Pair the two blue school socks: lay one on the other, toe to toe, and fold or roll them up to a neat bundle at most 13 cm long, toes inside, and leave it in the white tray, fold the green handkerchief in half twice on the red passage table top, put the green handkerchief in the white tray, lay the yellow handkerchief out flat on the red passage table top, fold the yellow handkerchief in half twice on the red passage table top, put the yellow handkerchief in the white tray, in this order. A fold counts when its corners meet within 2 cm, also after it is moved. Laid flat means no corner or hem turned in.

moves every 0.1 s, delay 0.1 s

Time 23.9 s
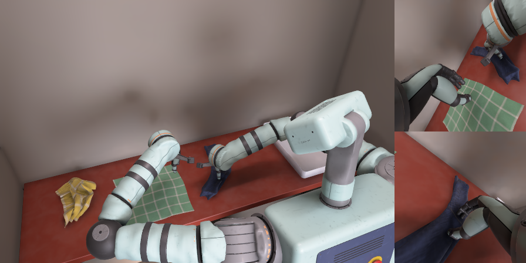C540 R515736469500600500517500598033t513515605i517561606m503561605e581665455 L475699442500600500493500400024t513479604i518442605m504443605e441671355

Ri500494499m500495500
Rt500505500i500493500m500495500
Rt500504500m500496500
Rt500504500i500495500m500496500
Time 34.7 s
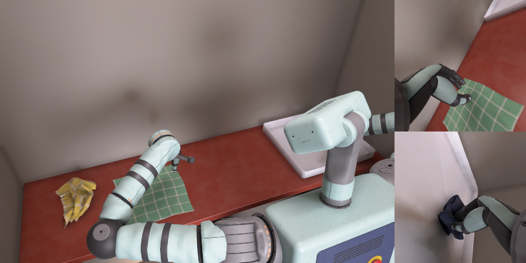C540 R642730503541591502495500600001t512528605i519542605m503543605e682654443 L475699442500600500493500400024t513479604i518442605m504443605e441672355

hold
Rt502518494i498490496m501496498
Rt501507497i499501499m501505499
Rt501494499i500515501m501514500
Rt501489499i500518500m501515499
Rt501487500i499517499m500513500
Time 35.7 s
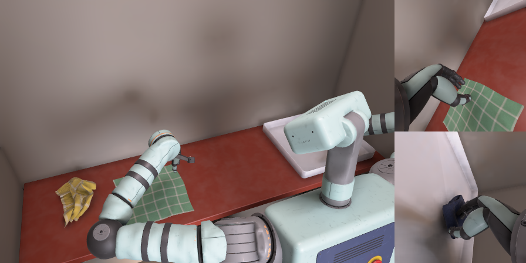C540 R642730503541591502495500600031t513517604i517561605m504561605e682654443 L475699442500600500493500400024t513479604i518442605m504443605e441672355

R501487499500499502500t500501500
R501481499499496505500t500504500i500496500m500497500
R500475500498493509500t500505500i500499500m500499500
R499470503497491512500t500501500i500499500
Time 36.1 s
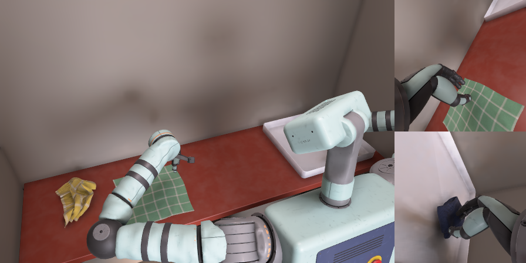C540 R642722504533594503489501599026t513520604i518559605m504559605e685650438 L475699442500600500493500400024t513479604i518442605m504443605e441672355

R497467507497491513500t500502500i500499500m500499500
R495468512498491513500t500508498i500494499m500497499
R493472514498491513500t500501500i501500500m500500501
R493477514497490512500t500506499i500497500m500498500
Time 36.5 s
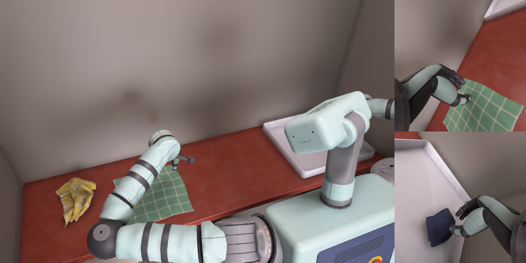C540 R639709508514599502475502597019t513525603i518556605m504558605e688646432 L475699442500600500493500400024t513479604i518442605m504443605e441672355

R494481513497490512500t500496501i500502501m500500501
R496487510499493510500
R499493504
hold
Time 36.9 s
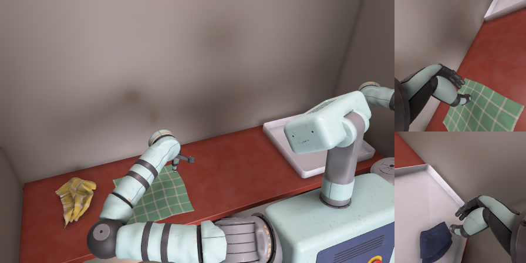C540 R637704513500600500465500594023t513522604i518557605m504558605e688646432 L475699442500600500493500400024t513479604i518442605m504443605e441672355

hold
hold
hold
R489499494 L500499500500498500500
R476498489 L499499501500495500500
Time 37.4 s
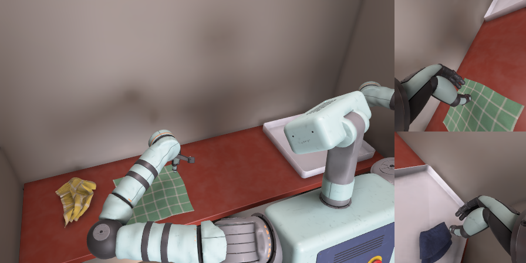C540 R635704512500600500465500594023t513521604i518558606m504558606e688646433 L475699442500600500494500400024t513479604i518442605m504443605e441672355

R467498486 L499499501500494500500
R461498484e490500515 L500500500500495500500
R457497482e488499517 L500500500500495500500
R455497480e485500520 L499500501500494500500
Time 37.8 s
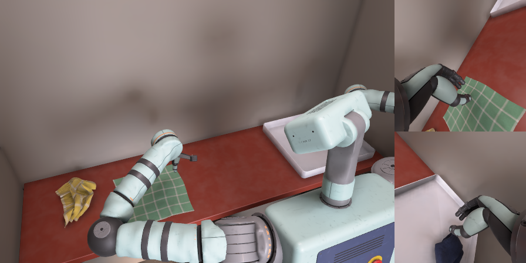C540 R618703506501600500465500594023t513521604i518558606m504558606e684646438 L475699443500600499503499400024t513479604i518442605m504443605e441671356

R455498480 L499500501500494500500
R454498481 L500499501501495500500
R454498481 L500500501501495500500
R454497481 L500500501500495500500
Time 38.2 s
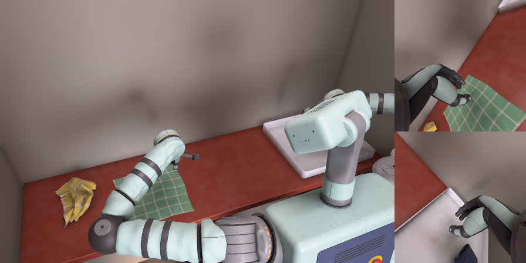C540 R597703497501600500465500594023t513521604i518558606m504558606e675647449 L475700444500600500511500401024t513479604i518442605m504443605e441671357

R454497480 L500499501500495500500
R455498480 L499499502500494500500
R455498481e459497523 L500500502500494500500
R454498481 L500499501500495500500
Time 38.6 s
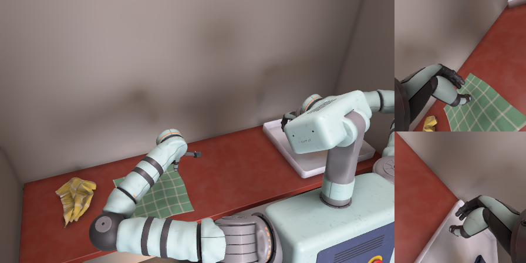C540 R574703488501600500465500594023t513521604i518558606m504558606e658647460 L474701445500600500521500402024t513479604i518442605m504443605e441671360

R454497480 L500499501500495500500
R455497480 L500499501500494500500
R456498480 L500499501501495500500
R455498480 L500499501501495500500
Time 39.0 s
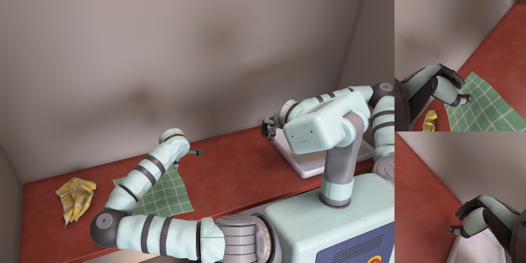C540 R553702480501600500465500594023t513521604i518558606m504558606e637645466 L474701446500600500529500404024t513479604i518442605m504443605e441671362

R455497481500499501500 L501500501500494500500
R456497481 L501500501500495500500
R458498482500500501500 L500499501500497500500
R461498483 L501499501500498500500
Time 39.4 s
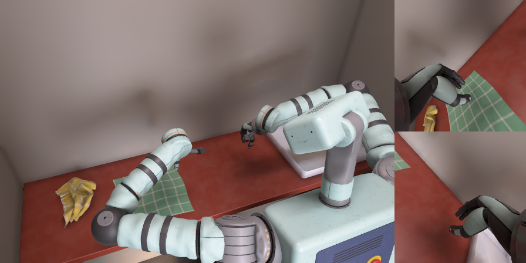C540 R535702473501600500465500594023t513521604i518558606m504558606e616644466 L473701447500600500535500406024t513479604i518442605m504443605e441671363

R467498485 L501499501
R475498488 L501499501
R488498493
R498498498
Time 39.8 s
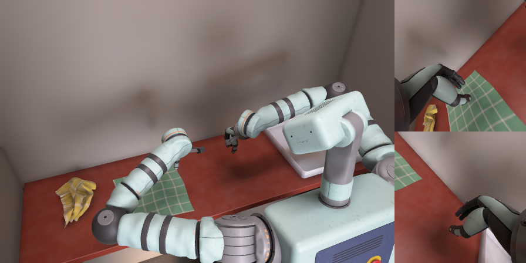C540 R524702468501600500465500594023t513521604i518558606m504558606e604644463 L473702448500600500536500407024t513479604i518442605m504443605e442671364

hold
hold
hold
hold
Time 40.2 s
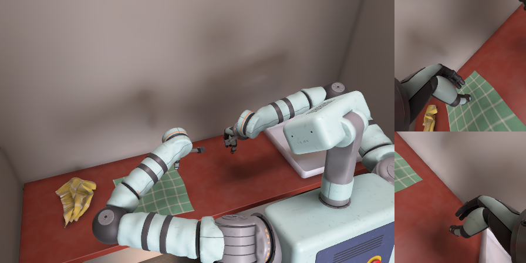C540 R524702468500600500465500594023t513521604i518558606m504558606e604644463 L473702448500600500536500407024t513479604i518442605m504443605e442671364

B500504500
B500514500
B500528500
B500541500
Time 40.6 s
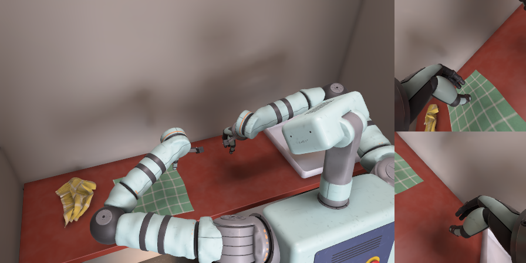C540 R520702466499600500465500594023t513521604i518558606m504558606e598644461 L469701446499600500536500407024t513479604i518442605m504443605e436671362

B501551500
B501557500
B501557499
B500554499
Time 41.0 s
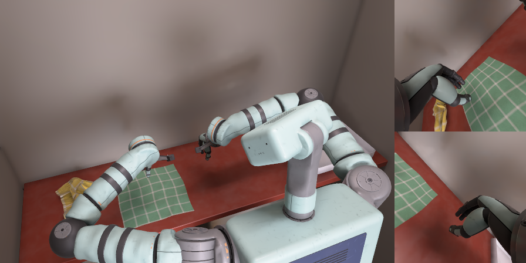C540 R492702456501600500465500594023t513521604i518558606m504558606e575644453 L441702436501600500536500407024t513479604i518442605m504443605e413672354

B500547500
B500536500
B500522500
hold
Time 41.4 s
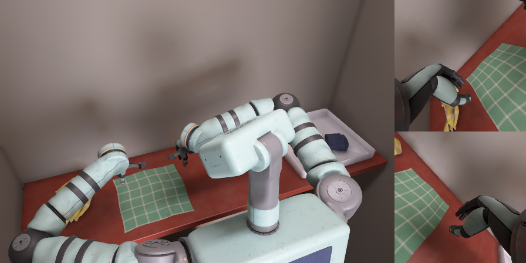C540 R479702451501600500465500594023t513521604i518558606m504558606e561644447 L428702431501600500535500406024t513479604i518442605m504443605e398672349

hold
hold
hold
hold
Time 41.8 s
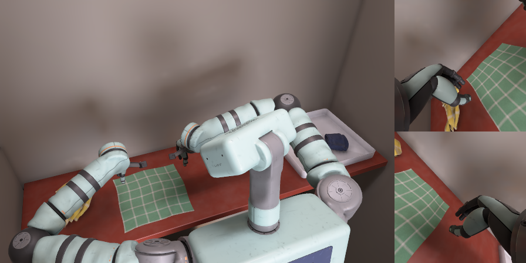C540 R481702452500600500465500594023t513521604i518558606m504558606e560644447 L431701432500600500535500406024t513479604i518442605m504443605e398671348

hold
hold
hold
R503500500t500501500i500499500m500499500 L503500500t500499500i500501500
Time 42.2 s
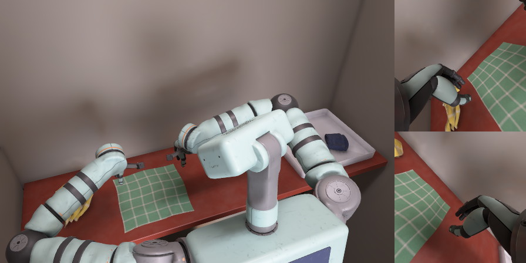C540 R480702451500600500465500594023t513521604i518558606m504558606e560644447 L429702432500600500536500407024t513479604i518442605m504443605e398671348

R500511500 L500510501t500497500i500503500m500501500
R496523501 L497523501t500499500i500501500
R494533502 L495533503
R494540502 L495539504
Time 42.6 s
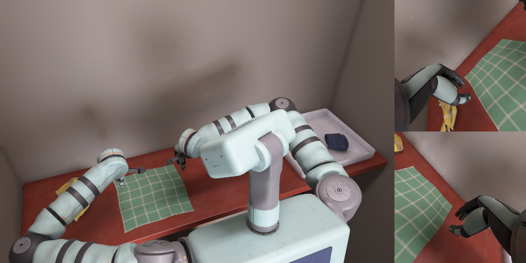C540 R478714452501600500465500594022t513522604i518557605m504557605e557650448 L428714433500600500535500406022t513478605i518444605m504444605e398677347

R496543502500499501500 L497542503
R497542501 L498542502
R499536500 L499536501
R500529500 L500529500
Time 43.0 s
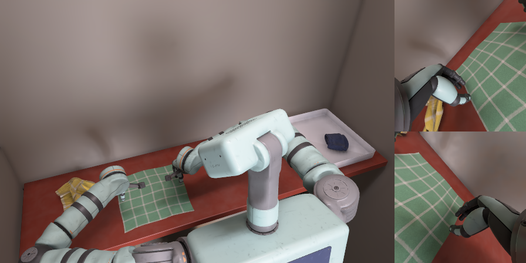C540 R476730453500600500464500593022t513522604i518557605m504557605e554663448 L426730434500600500535500406022t513478605i518443605m504444605e400688346

R500521500 L501521500
R501514499 L501514500
R501506499 L501507500
R502504499
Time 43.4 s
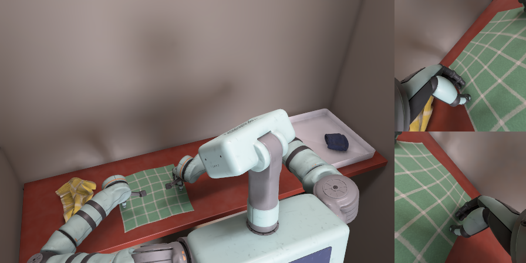C540 R476736453500600500464499593021t513523604i518557605m504556605e553668448 L426736434500600500535500406022t512478604i518443605m504444605e401692345

hold
Rt499498501
Rt499501501i500497500m500497500 Lt501498500i500503500m500502500
Rt499503500i500495500m500495500 Lt501496500i500505500m500504500
Rt500504500i500494500 Lm500504500
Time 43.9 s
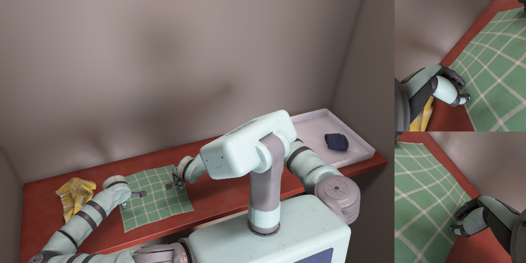C540 R476736453499600500464500593019t513524604i518556606m504555605e553668448 L426736434500600500535500406021t512478604i518444605m504445605e401692345

Rt500505500i500494500m500495500 Lt501495500i500505500m500505500
Ri500494500m500495500 Li500505500m500505500
Rt500499500i500494500m500495500 Lt500495500i500505500m500505500
Rt500499500i500494500m500495500 Lt500495500i500505500m500505500
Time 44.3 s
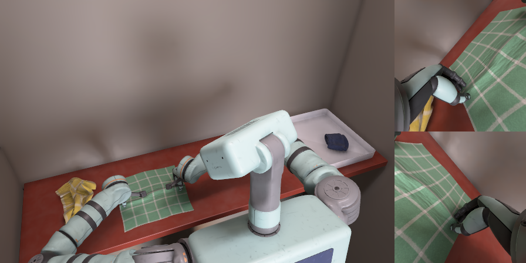C540 R476736453499600500464500593009t513526605i518548606m504548605e553668448 L426736434500600500535500406012t512475605i518450606m504451605e401692346

Ri500494500m500495500 Lt500494500i500506500m500505500
Ri500494499m500495500 Lt500499500i500507500m500505500
Ri500493498m500495500 Li500501499m500505500
Rm500495500 Lm500505500
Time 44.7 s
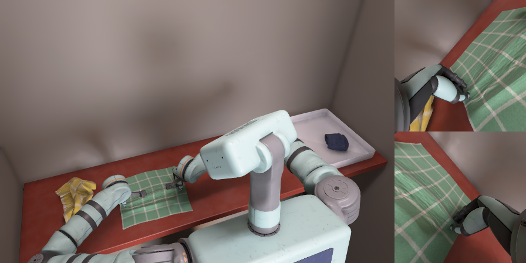C540 R476736453499600500464500593005t513525605i518543606m504543605e553668448 L426736434500600501535501406007t512474605i518453607m504456605e401692346

Rt500502500i500499500m500501500 Li500500499m500505500
Rt500509498i499497499m500500499 Lt501494498i500507498m500500499
Rt501515496i499493497m500498498 Lt501488496i499511497m500501498
R501504501t501518494i499490495m500495497 Lt502482494i499514495m500503497
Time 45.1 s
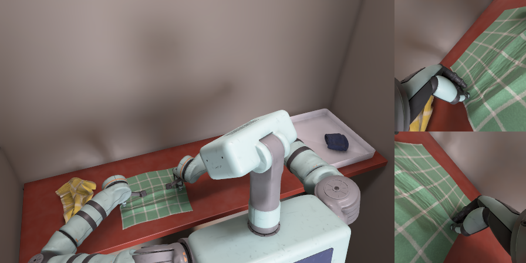C540 R476736453500600500464500593000t513528604i517540605m504541604e553668448 L426736434500600501535500406003t513472604i518454606m504460605e401692346

Lt501484495i499512495
R501503501m500496498 L500502499
R501497501 L501496499
R502489501 L501488499i498510496
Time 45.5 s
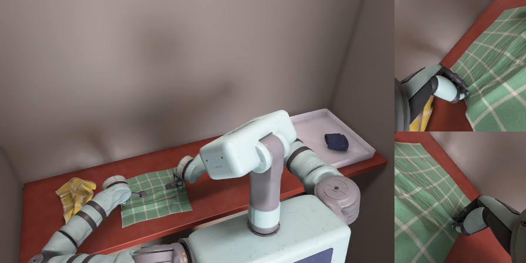C540 R476737453500600499464500593000t512529604i515541605m503540604e553668448 L426737434500600500535500406000t513468604i519458605m504460604e401692345

R502479501 L501479500
R502473499 L502473499t501487495
R502474497 L502473498i498510496m500503499
R501478498 L501478498
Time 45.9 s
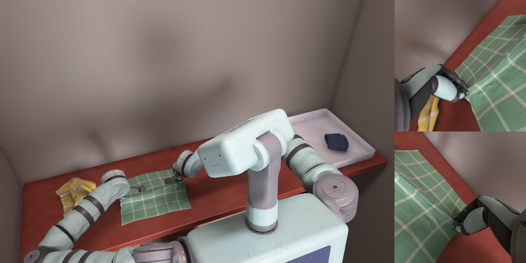C540 R476728453500600500464500593000t512529604i515541605m503540604e555661448 L426728434500600500535500407000t513467604i519458605m504460604e399686346

R501488500 L501488499t501486495
Li498511496m501503499
hold
Lt501485494m501504498
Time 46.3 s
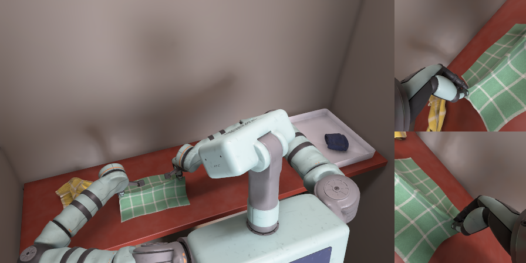C540 R476724453500600500464500593000t512529604i515541605m503540604e555660448 L426724434500600500535500406000t513467604i518458605m504461604e399684346

Li499511495
L501498499t502484494
R502499499 Li499511495
Lm500505498
R502499499
hold
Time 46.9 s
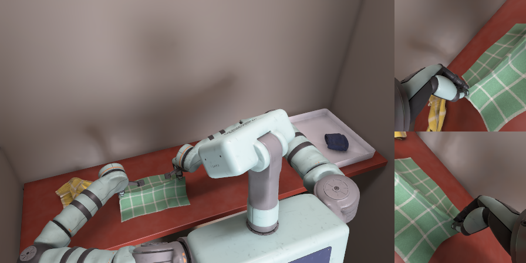C540 R476724453500600500464500593000t512529604i515541605m503540604e555659448 L426724434500600500535500406000t514468604i520459605m505461605e399684346

hold
R502489499 L502489499t500484494i496511495
R503479498 L502480498
R505473494 L505474494
R509472489 L509471489m499505497
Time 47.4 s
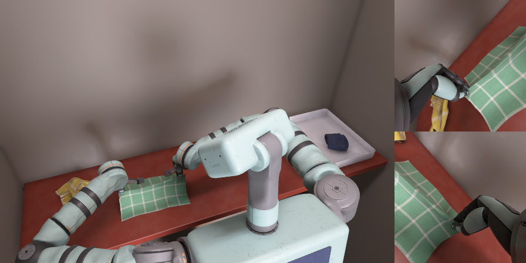C540 R477718452500600500464500593000t512529604i515541605m503540604e557654448 L427718434500600500535500407000t514467604i521460605m505461605e398680346

R514476483 L514474483t500484494
R517481478 L517480478
R519486475 L519486476t501484494m501505498
R520490473 L520490474
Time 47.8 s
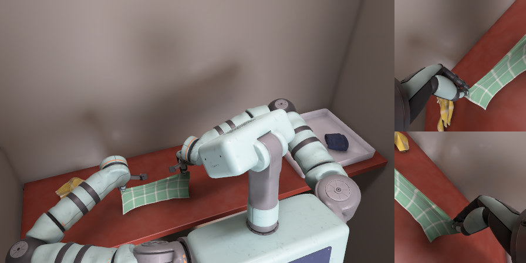C540 R483709445499600500464500593000t512529604i515541605m503540604e560646448 L433709426500600500536500407000t514467604i521459605m503462604e397672343

R519492476 L519492476
R517494479 L516493480t501483493
R513495484 L513495484
R508497491 L508497490
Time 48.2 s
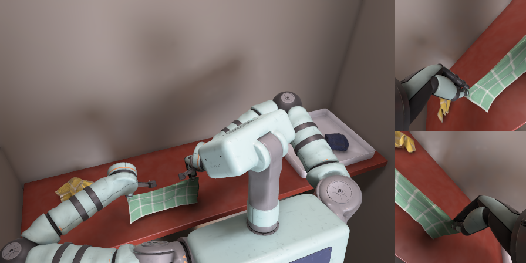C540 R490706435499600500464500593000t512529604i515541605m503540604e562640446 L440706416500600500536500407000t514467604i521460605m504462605e397667339

R502502503 L502502503i495511495
R496507514 L497507515
R492511522 L493511523
R491514526 L491514526
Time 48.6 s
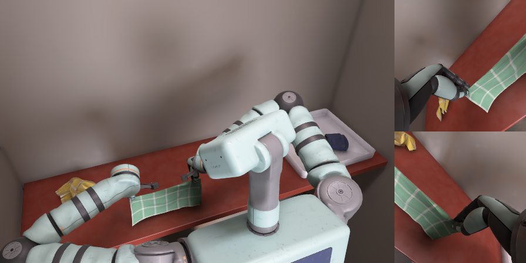C540 R490708438500600500464500593000t512529604i515541605m503540604e563644448 L440708419500600500535500407000t514467604i522461605m504462605e397672343

R491516527 L490516527e505525516
R491517527 L490517527e506526516
R491518526 L491518526
R491519526 L491519526
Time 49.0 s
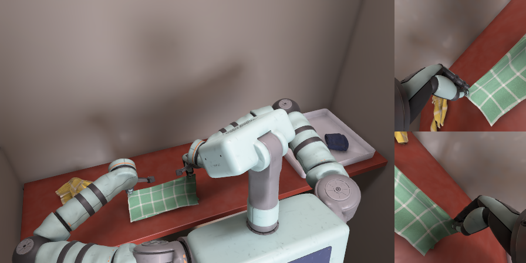C540 R485716450500600499464501593000t512529604i515541605m503540604e562653450 L435716431500600499535499406000t514467604i522461605m504462605e399682350

R492520526 L491520525
R492521525 L491521524
R492521524 L492521524
R492521523 L492521524
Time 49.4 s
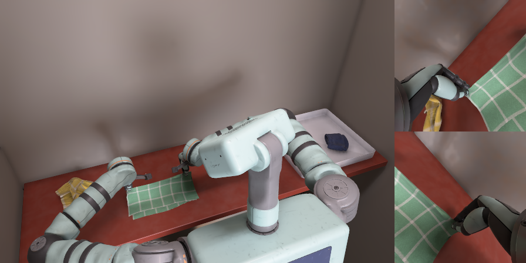C540 R481726462500600499464501593000t512529604i515541605m503540604e561663450 L430726443501600499535499406000t514467604i522461605m504462605e403689357

R492519523 L492519524
R492515523 L492515523
R493509519 L493509519
R496505514 L495505514
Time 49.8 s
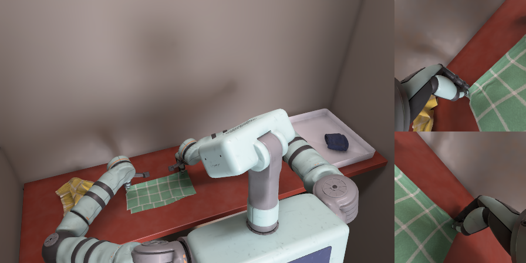C540 R477734472500600499464501593000t512529604i515541605m503540604e557670449 L426734453500600499535499406000t514467604i522461605m504462605e407694363

R498502507 L498502508
R500499502
hold
hold
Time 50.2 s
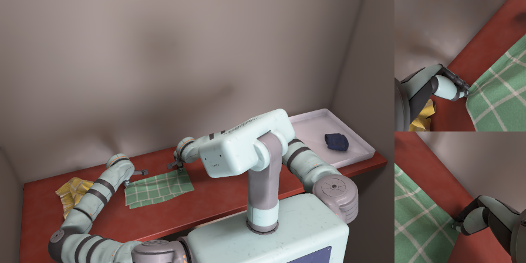C540 R475736475500600500464500593000t512529604i515541605m503540604e556671449 L425735457500600500535500406000t514467604i522461605m504462605e408695364

Lt500484493
Rt502510497i502495498m501501500 Lt500490496i495505498m499499499
Rt501501500i502505501m500509501 L501498499t499501499i496495500m499489500
Rt501494501i502515501m500515501 Lt499509500i498485501m499484500
Rt500493501i501516501m500514501 Lt500511501i498486500m500484501
